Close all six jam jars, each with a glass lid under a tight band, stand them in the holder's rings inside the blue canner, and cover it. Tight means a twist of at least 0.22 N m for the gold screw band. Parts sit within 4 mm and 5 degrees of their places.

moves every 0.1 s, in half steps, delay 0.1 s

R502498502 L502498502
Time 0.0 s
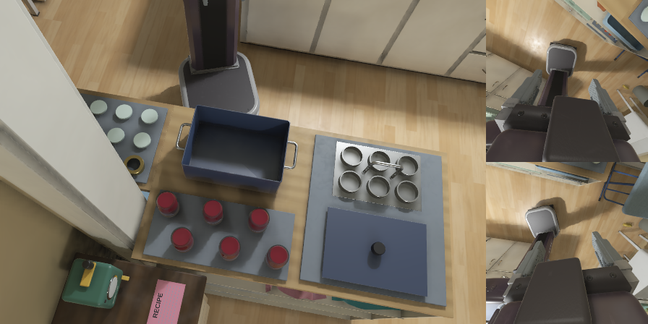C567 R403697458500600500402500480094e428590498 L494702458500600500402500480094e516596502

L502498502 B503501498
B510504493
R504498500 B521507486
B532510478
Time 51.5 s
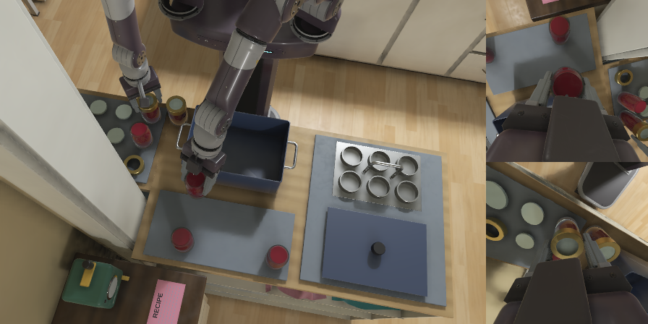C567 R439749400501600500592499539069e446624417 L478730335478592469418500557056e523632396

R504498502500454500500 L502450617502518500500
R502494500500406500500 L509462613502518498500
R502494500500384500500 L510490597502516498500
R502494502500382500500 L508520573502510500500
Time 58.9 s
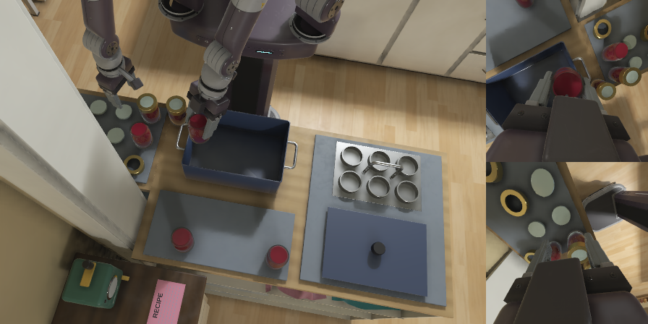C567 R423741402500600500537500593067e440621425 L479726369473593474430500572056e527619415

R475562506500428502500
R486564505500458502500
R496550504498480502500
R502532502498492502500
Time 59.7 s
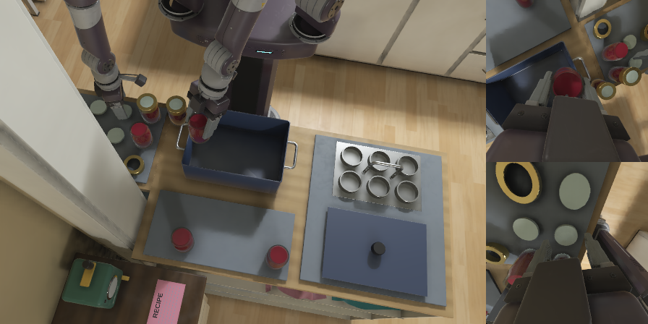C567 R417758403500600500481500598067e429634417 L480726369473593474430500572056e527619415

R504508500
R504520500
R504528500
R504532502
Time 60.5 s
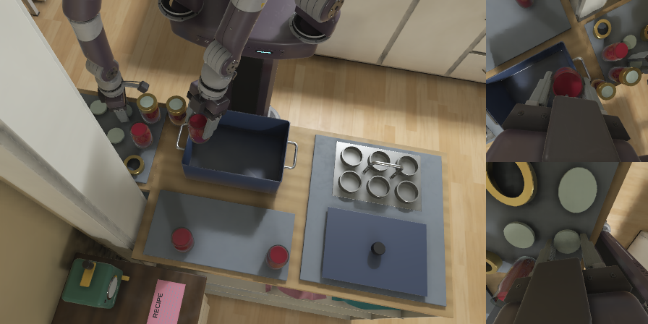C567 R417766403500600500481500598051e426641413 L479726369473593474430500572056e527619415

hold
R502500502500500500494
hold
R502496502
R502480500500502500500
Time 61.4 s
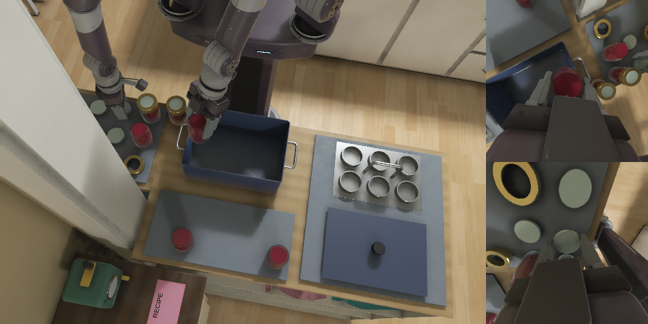C567 R418757400500600500492500600051e431634416 L479726369473593474430500572056e527619415

R523434446500574500500
R518454455500560498500
R512472471500538498500
R507486487500520500500
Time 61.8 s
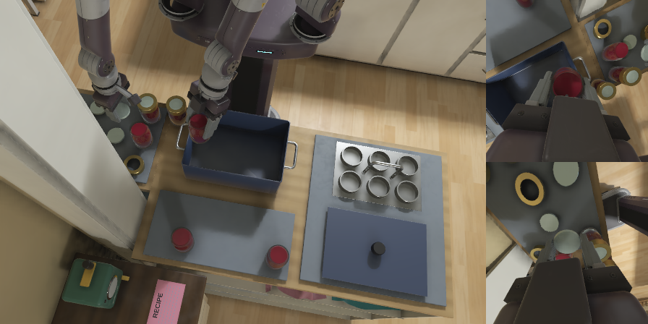C567 R422743389500600500542500591051e439625418 L480726369473593474430500572056e527619415

hold
R502496502498500500500
hold
hold
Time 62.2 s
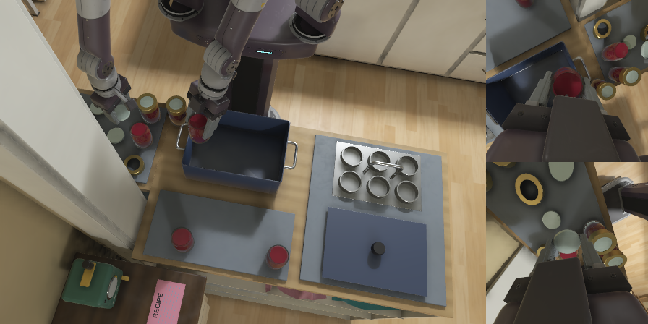C567 R423741388500600500549500587050e440625418 L479726369473593474430500572056e527619415

R517500491
R530500480
R542500473
R551500468
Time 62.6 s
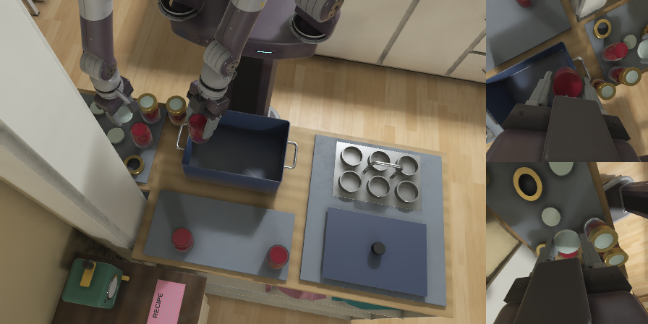C567 R426741385500600500549500587050e442625417 L479726369473593474430500572056e527619415

R544504474
R534506481
R519510490
R508512497
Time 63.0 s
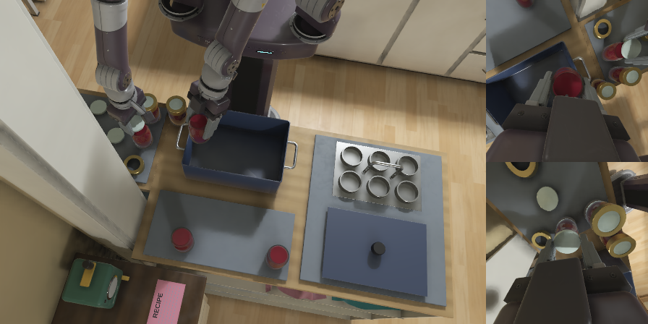C567 R434743379500600500549500587050e447626413 L480726369473593474430500572056e527619415

R502514502
R500512502
R502508502
R502504502
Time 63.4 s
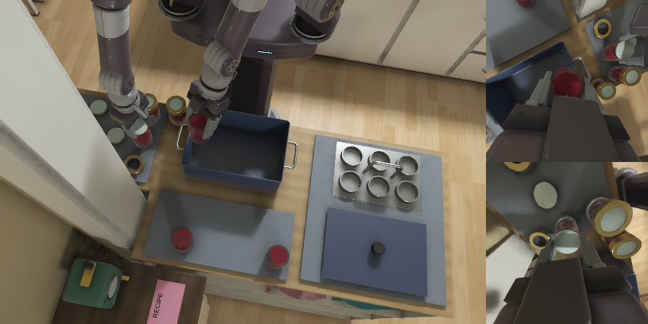C567 R435746379500600500549500587050e447629410 L479726369473593474430500572056e527619415

hold
R502500502500500500516
hold
hold
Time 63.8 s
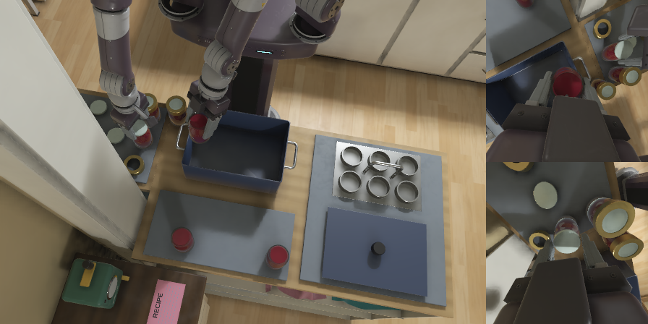C567 R435747379500600500549500587067e446629410 L480726369473593474430500572056e527619415

hold
R502494502
R502480502500498500500
R496464500500490500500
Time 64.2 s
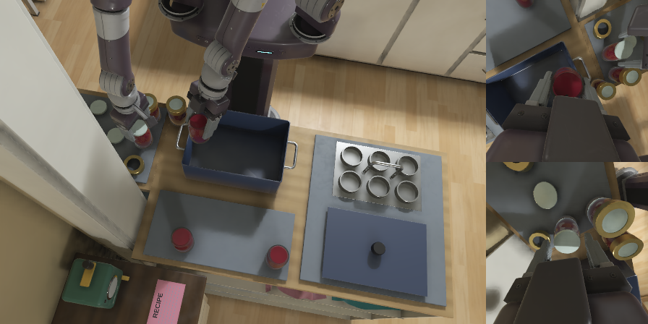C567 R435746379501600500549500587066e446629410 L479726369473593474430500572056e527619415

R477464488500456500500
R458476478500420500503
R448498474500400500500
R444514473500394500500 L498496502
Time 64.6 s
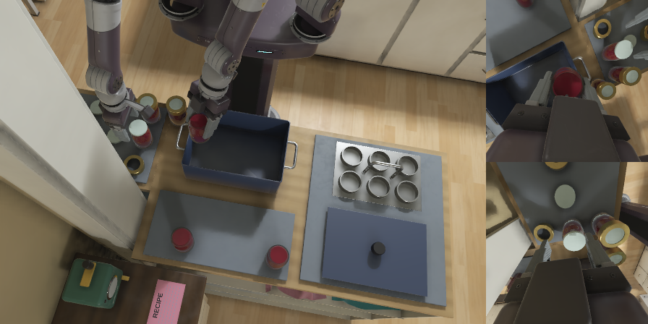C567 R429740375501600500510500600069e445627412 L480726369473593474430500572056e527619415

R444522479500390502500 L487496509500504500500
R447524490498392502500 L470496520500508500500
R450524502498394500500 L445494536500512500500
R449524512500392500503 L420492549500518500500
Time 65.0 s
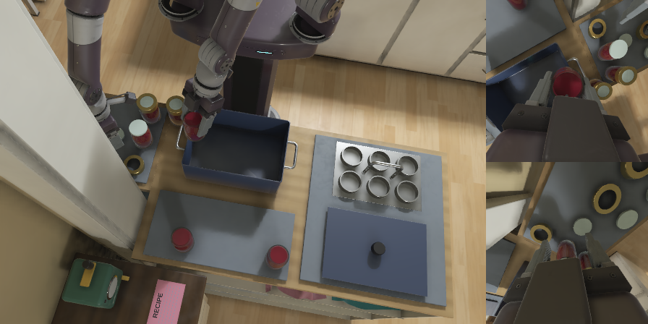C567 R416745371501600500434500575069e437633409 L475725372472593475433500574056e526619416

R450526518500392502500 L403490558500522502500
R452526524498390502500 L394490563500526502500
R453524528498392502500 L394490563500526502500
R455524532500394502500 L394490563500526502500
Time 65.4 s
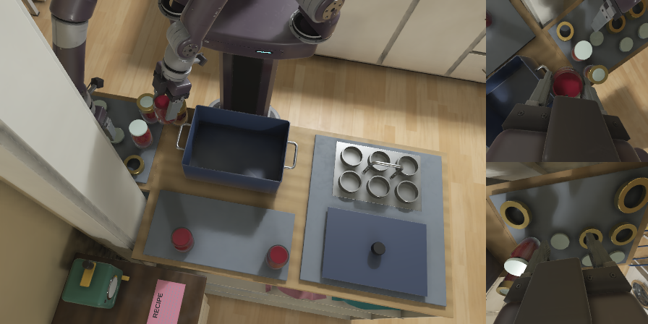C567 R405751376501600500400501503073e430638409 L453724384469593480447501584056e516622420

R457522537500396502500 L393488561500526502500
R459522539500402500500 L395492561502524502500
R467518531500420500500 L399510562502524502500
R480510522500446502500 L407532556500522502500
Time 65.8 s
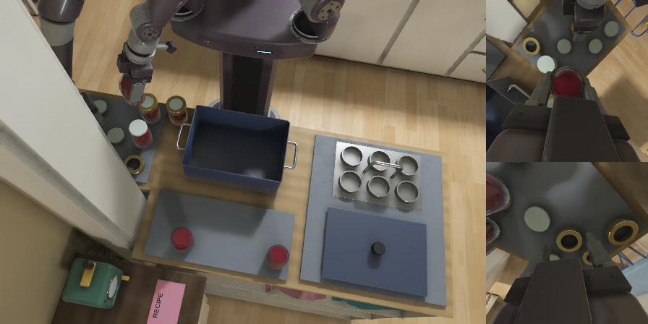C567 R395757383501600500425501434072e422642412 L430723398466593486463500593056e505629424

R491502511500472502500 L437566539500516502500
R500498504 L468590521500508504500
L493590509500504504500
L502574504
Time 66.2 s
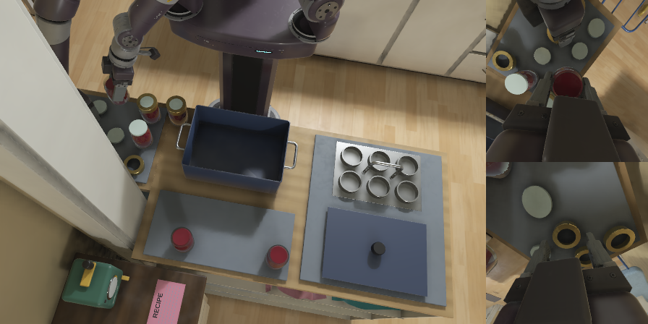C567 R393758385500600500439500421072e420643413 L418740405465593489472500596056e493642426

L504550502
L504528502
L504510500
L504502500
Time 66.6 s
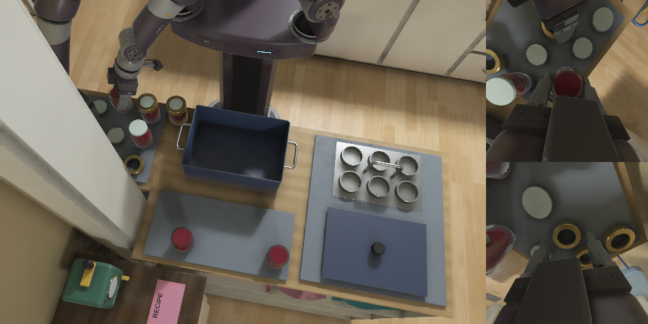C567 R393758385500600500438500421072e420643413 L418750405464593490473500596056e489650425

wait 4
L504496502
hold
L504496500
hold
hold
hold
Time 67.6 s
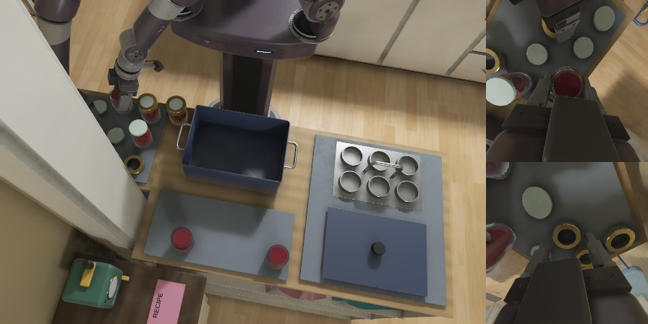C567 R393758385500600500438500421072e420643413 L418750405464593490473500596056e489651425

L504510502
L504526502
L502530502
R502500502 L502524502
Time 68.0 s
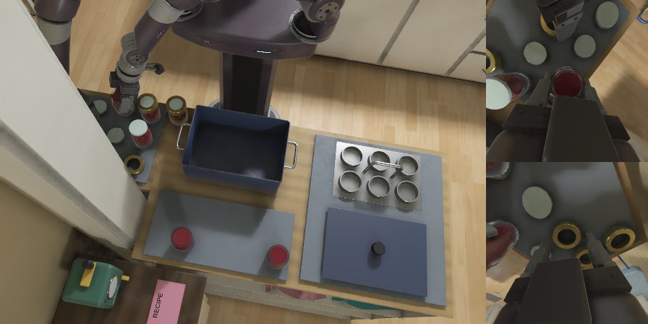C567 R393758385500600500438500421072e420643413 L418754405464593490473500596056e488653424

R504510502 L504514502
R504522502 L504508502
R504530500
R502532502 L502500502500500500522
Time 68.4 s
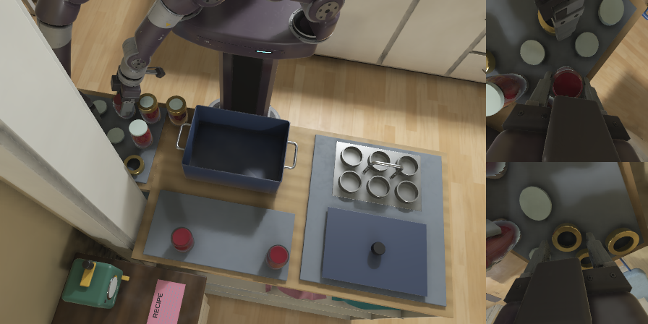C567 R393762385500600500438500421072e419645412 L418757405464593490473500596056e487656424

R502522502
R502510502498500502478
hold
R504498502500500500500
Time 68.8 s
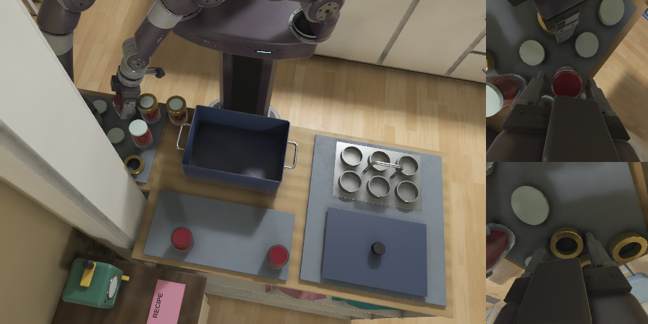C567 R393766385500600500438500421059e418649410 L418758405464593490473500596078e487656424

L504498500
L504496500
L502480502
L502458500
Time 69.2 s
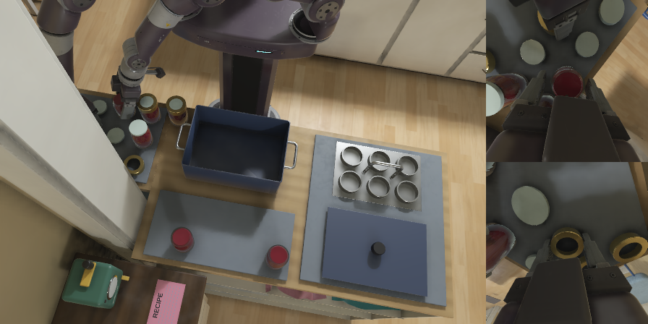C567 R393766385500600500438500421059e418650410 L418757405464593490473500596078e487656424

L508428495500498500500
R504494502 L518406481500494500500
R504480502 L534406457500488498500
R504462500500498500500 L552422430500484498500
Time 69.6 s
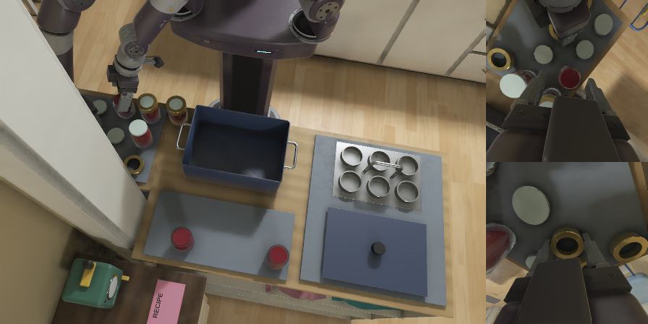C567 R393766385500600500438500421059e418649410 L420741402464592488470500595078e492646424

R514436497500486500500 L564446411502478498500
R528416496500468500500 L572474402502476498500
R553414494500440500500 L577494396500474498500
R575422492502416500500 L579504394500474498503
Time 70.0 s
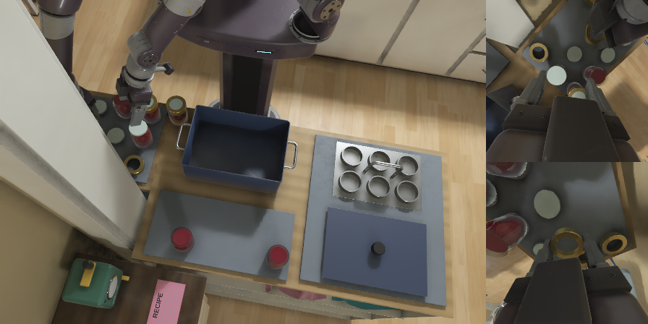C567 R397751384500600499453499412059e423640414 L433732382467593484455499589078e501636417

R587442489502404498500 L579508398500474496500
R591460490500398498500e552460498 L583508399500474496500e514508471
R591474490500398498500 L587508401498472498500
R589482489500400498500 L590510405500474500500
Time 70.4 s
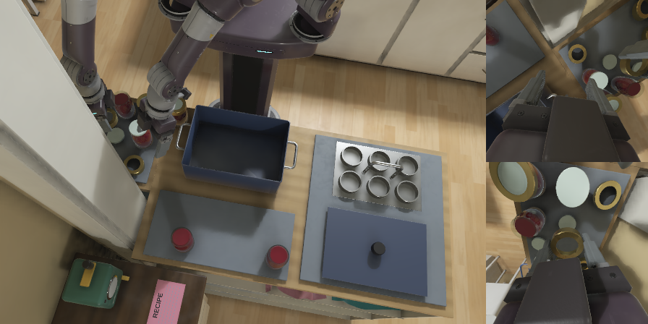C567 R418740381499600500532500405059e438626415 L452734356473594478437500577081e510637404

R585488491500406498500 L594510409500474498500
R575490492500418498500 L596508414500474498500
R554494497500440498500 L595510416500472498500
R534496499500462498500 L597510416500472498503
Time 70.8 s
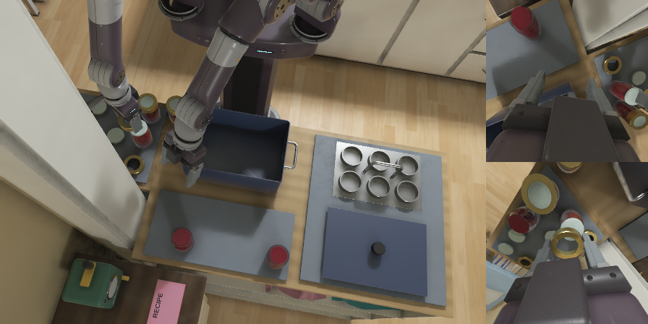C567 R432738379499600500577501437059e446624415 L469736339477594475425499566081e516638396

R518498500500482498500 L601508418498474498500
R506498500500494500500 L603508420500474498500
L605508420500472498500
L607510423500472498500
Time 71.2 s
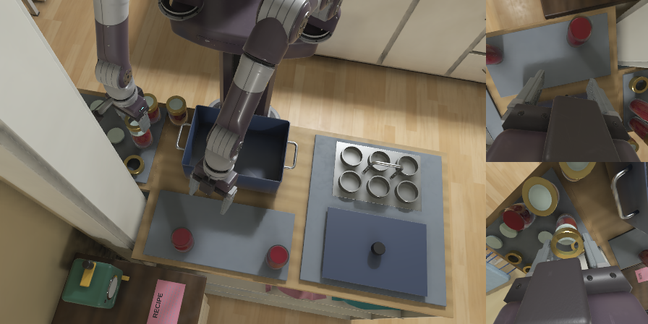C567 R435738379500600500585500447059e448623415 L490738321483595472413499550084e525642387

L607510425500474498500
L606508427500474498500
L606508431498474498500
L604508434498476500500
